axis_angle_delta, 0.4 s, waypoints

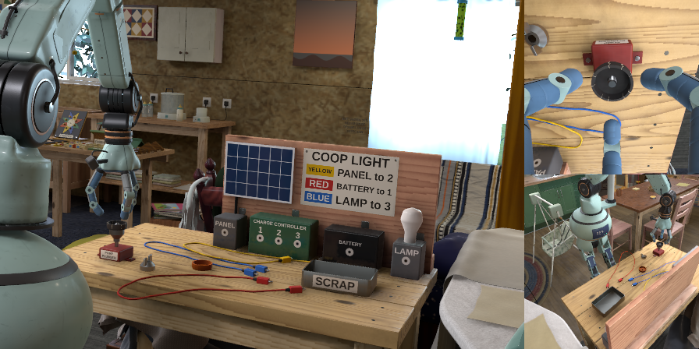R 464 194 110, 0 -1 -100, 46 89 -1, 60, tips 0 -38 146, 33 19 146, -33 19 147. Base. Camera -693 -761 431, 88 45 -15, 47 -88 6

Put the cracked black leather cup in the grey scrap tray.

position: 0.0 0.2 -2.6; rotation: 0.73 -0.50 -0.47 0.4; gripper: 6.0; thumb: 0.0 0.0 0.0; index: 0.0 0.0 0.0; middle: 0.0 0.0 0.0
base: 0.0 0.0 0.0
